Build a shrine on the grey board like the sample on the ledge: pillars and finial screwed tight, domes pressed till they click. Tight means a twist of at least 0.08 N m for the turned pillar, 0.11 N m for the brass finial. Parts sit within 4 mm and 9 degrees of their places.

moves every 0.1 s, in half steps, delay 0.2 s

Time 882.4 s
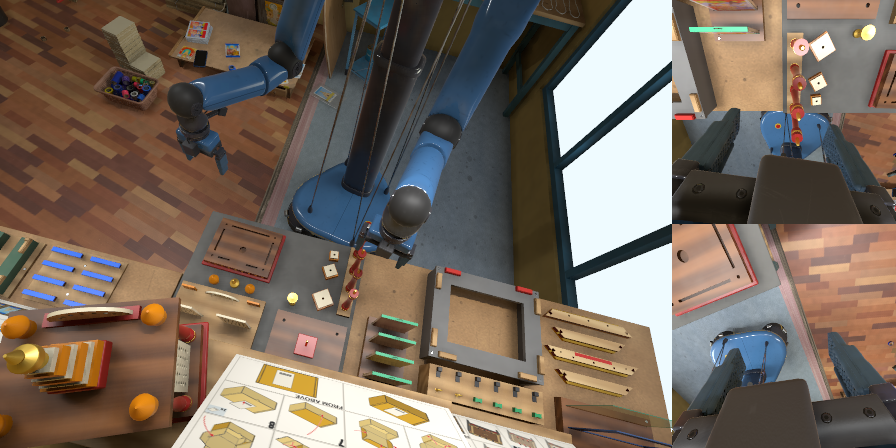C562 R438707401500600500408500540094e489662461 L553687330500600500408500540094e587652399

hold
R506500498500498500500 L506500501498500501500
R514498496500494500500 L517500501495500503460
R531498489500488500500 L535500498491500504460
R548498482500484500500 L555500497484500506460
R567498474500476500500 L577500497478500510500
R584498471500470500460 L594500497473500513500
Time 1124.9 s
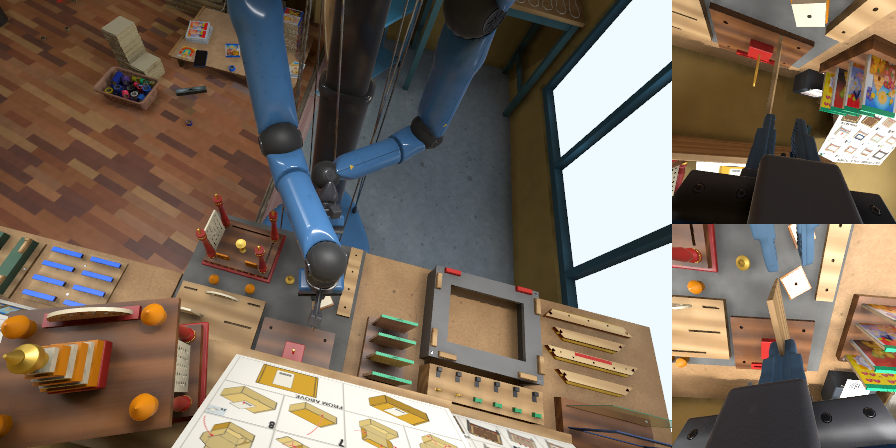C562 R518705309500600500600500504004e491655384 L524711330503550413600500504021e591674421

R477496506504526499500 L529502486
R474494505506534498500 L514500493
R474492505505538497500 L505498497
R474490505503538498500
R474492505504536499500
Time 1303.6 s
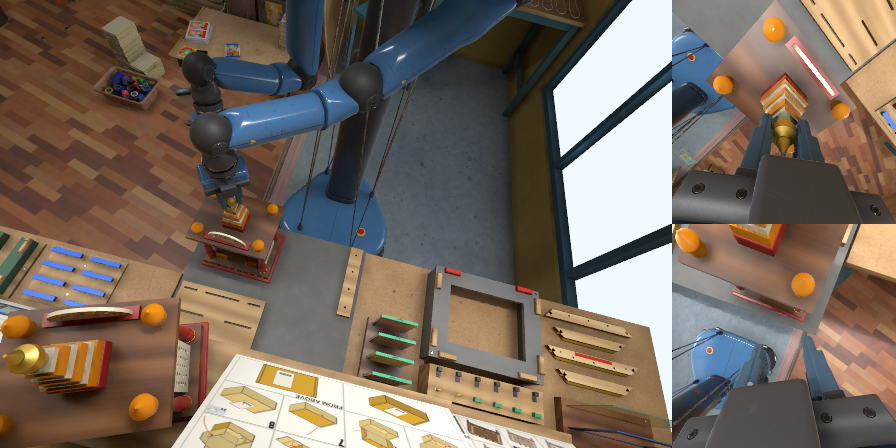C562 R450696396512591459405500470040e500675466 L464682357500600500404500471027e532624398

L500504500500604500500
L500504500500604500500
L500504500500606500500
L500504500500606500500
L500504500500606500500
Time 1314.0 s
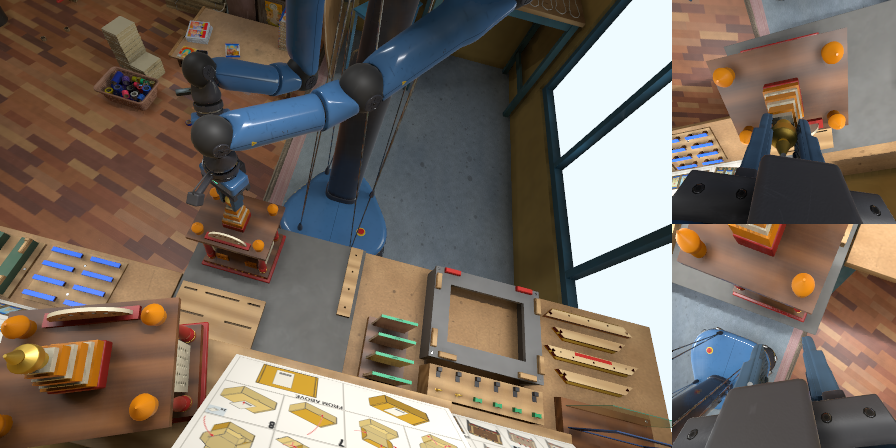C562 R450696396512591459405500470040e500675466 L464683358500600500577500436027e533625398

hold
L500500500500500500511
hold
hold
hold
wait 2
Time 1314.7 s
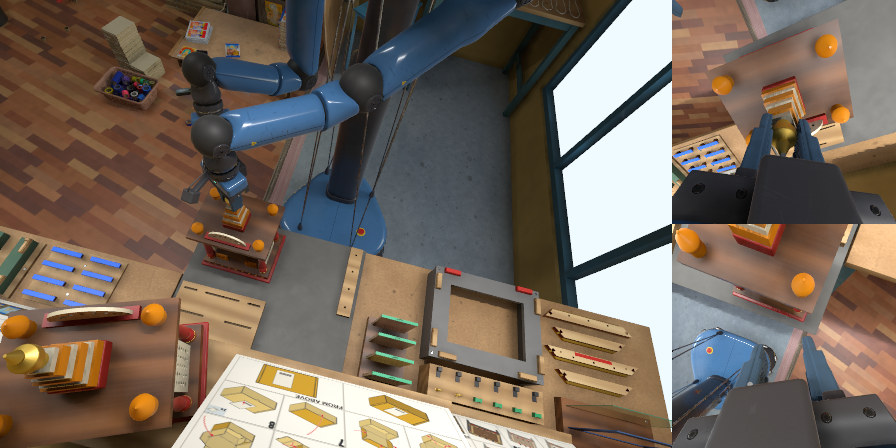C562 R450696396512591459405500470040e500675466 L464683358500600500571500430031e533625398

L500498500500496500500
L500498500500464500500
L500500500500422500500
L500500500500398500500
L500500500500394500500
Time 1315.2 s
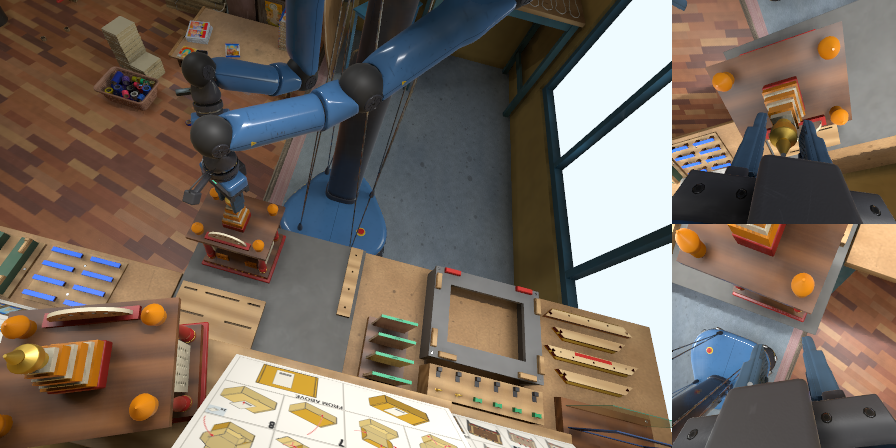C562 R450696396512591459405500470040e500675466 L464683357500600500579500438038e533625398

L501500502500394500500
L501500502500394500500
L500500500500392500500
L500498500500392500500
L500498500500394500500
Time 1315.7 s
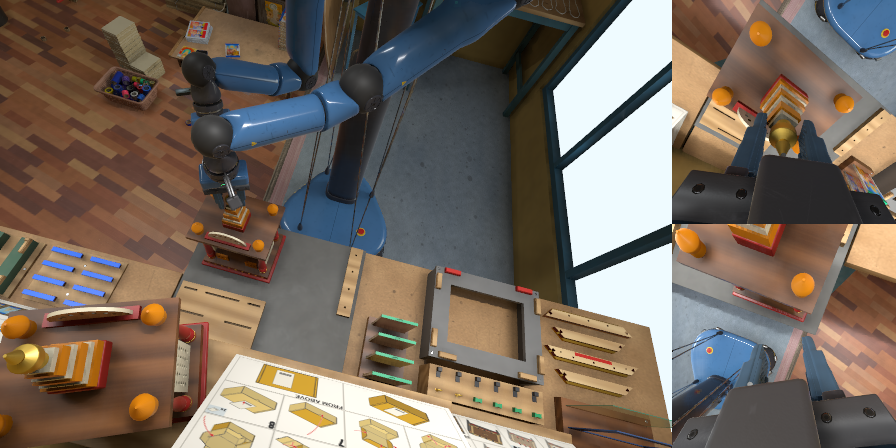C562 R450696396512591459405500470040e500675466 L464683357500600500597500523038e533625398

L500500500500394500500
L500500500500394500500
L501498502500394500500
L501498502500394500500
L500500500501394502500
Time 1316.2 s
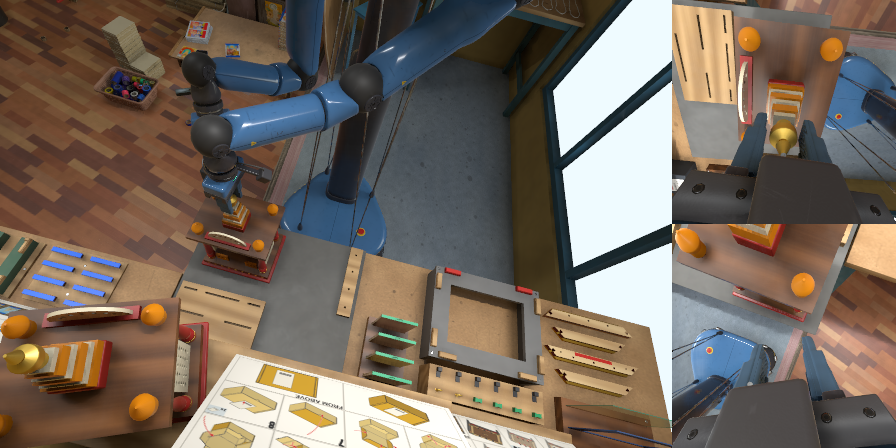C562 R450696396512591459405500470040e500675466 L464683357500600500522500598038e533625398

L500500500501394502500
L500500500500392500500
L500500500500394500500
L500498500500394500500
L500498500500392500500
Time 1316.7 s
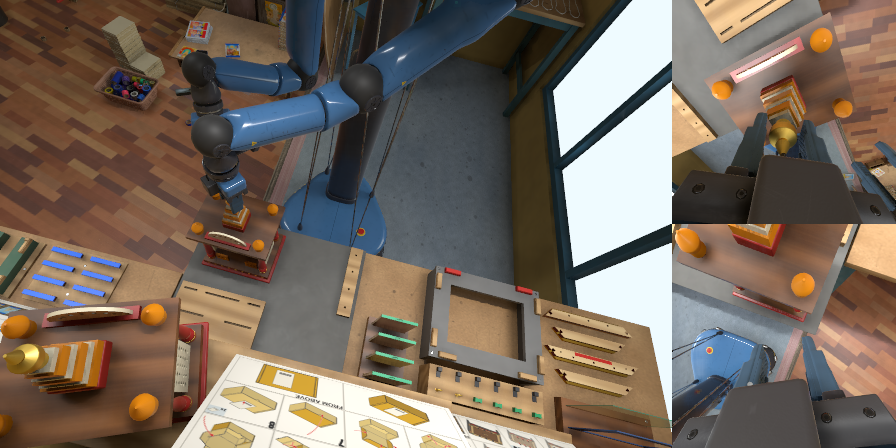C562 R450696396512591459405500470040e500675466 L464683357500600500428500570038e533625399

L500498500501392502500
L501500502501394502500
L503500501500394500500
L500500500500394500500
L500500500500394500500
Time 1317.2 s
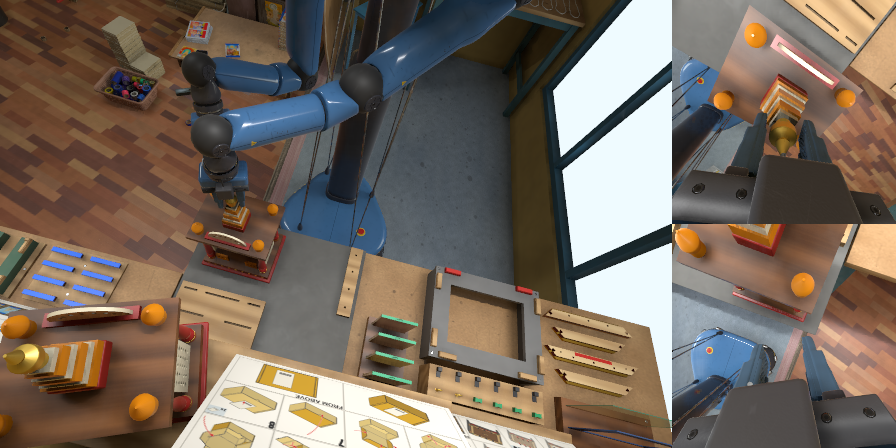C562 R450696396512591459405500470040e500675466 L464683357500600500403499476038e533625398

L500500500500394500500
L500500500501394502500
L500498500501406502500
L501498502500424500500
L500498500500444500500
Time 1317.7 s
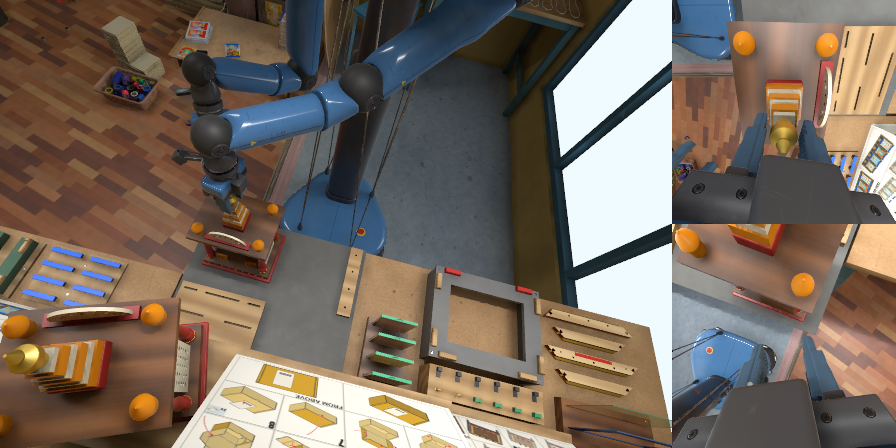C562 R450696396512591459405500470040e500675466 L464683357500600500469500405038e533625398

L500500500500462500500
L500500500500480500500
hold
hold
L500500500500500500462
